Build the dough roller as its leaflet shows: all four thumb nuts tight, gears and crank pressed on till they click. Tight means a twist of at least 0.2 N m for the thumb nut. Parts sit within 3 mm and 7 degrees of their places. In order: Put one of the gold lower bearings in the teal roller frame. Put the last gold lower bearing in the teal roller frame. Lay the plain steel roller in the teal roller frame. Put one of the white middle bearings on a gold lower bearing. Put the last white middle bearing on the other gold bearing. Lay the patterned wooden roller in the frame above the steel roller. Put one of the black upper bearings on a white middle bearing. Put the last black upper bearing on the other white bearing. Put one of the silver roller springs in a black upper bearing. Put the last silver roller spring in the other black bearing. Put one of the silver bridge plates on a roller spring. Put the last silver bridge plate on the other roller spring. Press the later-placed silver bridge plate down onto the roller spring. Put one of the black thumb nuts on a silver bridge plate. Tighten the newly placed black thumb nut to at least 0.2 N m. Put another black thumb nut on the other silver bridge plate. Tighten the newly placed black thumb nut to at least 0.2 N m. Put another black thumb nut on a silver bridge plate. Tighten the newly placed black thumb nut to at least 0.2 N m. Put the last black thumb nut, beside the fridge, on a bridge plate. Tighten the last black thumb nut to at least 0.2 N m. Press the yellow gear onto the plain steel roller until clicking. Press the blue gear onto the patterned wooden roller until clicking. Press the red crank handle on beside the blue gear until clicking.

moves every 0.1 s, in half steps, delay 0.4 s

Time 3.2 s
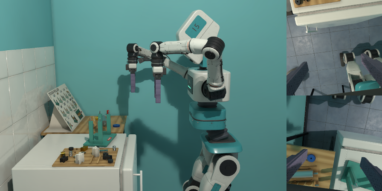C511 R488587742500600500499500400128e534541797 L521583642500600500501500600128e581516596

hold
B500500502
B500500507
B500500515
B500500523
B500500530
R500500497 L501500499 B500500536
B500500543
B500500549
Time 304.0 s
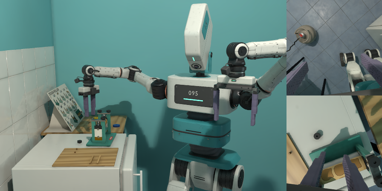C511 R422617696500600500551500586042e488560732 L587583531500600500418500557128e658516555

R483584491501472501500
R496562498
R500534500
R501514499
hold
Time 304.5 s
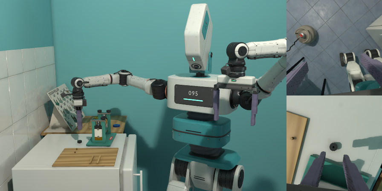C511 R409638686501600500479500598042e474565722 L587583531500600500418500557128e658516555

hold
hold
hold
R500518500499496501500
R499538499499492501500
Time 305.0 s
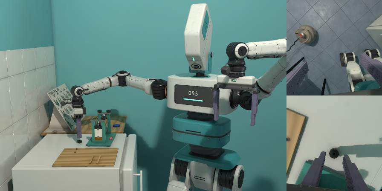C511 R409645686500600500478500598042e474565722 L587583531500600500418500557128e658516555

R500542500
R500538500e493510495
R500522500
R497506500500500500500
R500500500
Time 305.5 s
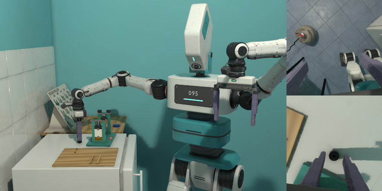C511 R409650686499600500475500597042e473565722 L587583531500600500418500557128e658516555

R500500500500500500460
R500500500500500500460
R500500500500500500460
hold
R500500500500500500460
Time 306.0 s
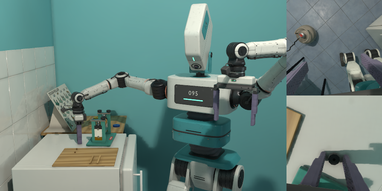C511 R409654686499600500474500597042e472566721 L587583531500600500418500557128e658516555

hold
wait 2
R500470500
R500438500
R501410501
R503392500499494499500
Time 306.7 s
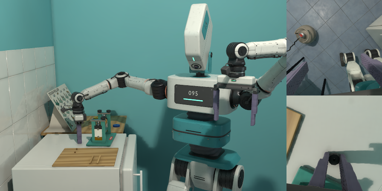C511 R409654686500600500474500597025e472566721 L587583531500600500418500557128e658516555

R507390496500472497500e503504503
R516400494501446499500
R522424488500426500500
R525448488501414499500
R526464487501410499500
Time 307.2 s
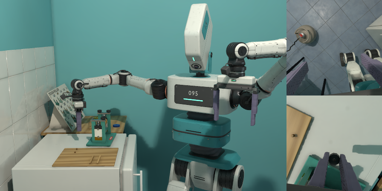C511 R409629686500600499466501594025e475565723 L587583531500600500418500557128e658516555

R526472487500410500500e503506503
R526478487500410500500e508498506
R526482487499410499500e511484506
R526484487500410497500e510478505
R525486485500410500500e510480505
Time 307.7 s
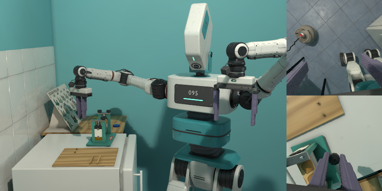C511 R416614683499600500409499541025e476565725 L587583531500600500418500557128e658516555

R525486485500410500500e513476505
R526488487500410500500e513480505
R526488487500410500500e511480503
R525486488500410500500e513482505
R526488487499412499500e511482503
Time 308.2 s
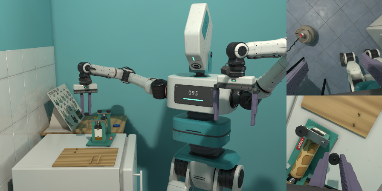C511 R423610679500600500410500457025e480559726 L587583531500600500418500557128e658516555

R525494488500418497500e511484503
R519510491501438499500e506498503
R512522495500460500500e504506504
R504518499500480500500
R500508500
